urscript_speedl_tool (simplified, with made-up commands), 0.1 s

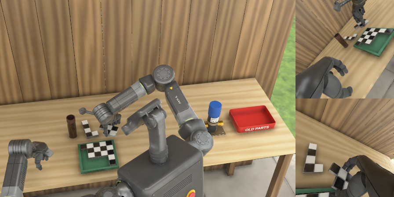R -151 1347 1360, 0 100 1, 24 -1 97, 54, tips 15 11 125, 23 79 125, 6 79 125, -10 42 56, -22 42 51. L -409 1307 1113, 1 100 0, -15 0 -99, 37, tips 15 -20 125, 23 -73 125, 7 -72 125, -10 -40 66, -21 -39 59. Base. Camera 1420, 2 65 76, 100 -2 0

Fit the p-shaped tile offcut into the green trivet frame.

right: speedl(in_tool([0.016, -0.228, -0.001, 0.00, -0.03, -0.64]), a=5)
right: rq_move(151)
right: set_thumb([0.000, 0.000, 0.000])
right: set_index([0.000, 0.000, 0.000])
right: set_middle([0.000, 0.000, 0.000])
right: set_ring([0.000, 0.000, 0.000])
right: set_little([0.000, 0.000, 0.000])
left: speedl(in_tool([0.000, 0.000, 0.000, 0.00, 0.00, 0.00]), a=5)
left: rq_move(158)
left: set_thumb([0.000, 0.000, 0.000])
left: set_index([0.000, 0.000, 0.000])
left: set_middle([0.000, 0.000, 0.000])
left: set_ring([0.000, 0.000, 0.000])
left: set_little([0.000, 0.000, 0.000])
set_base([0.000, 0.000, 0.00])
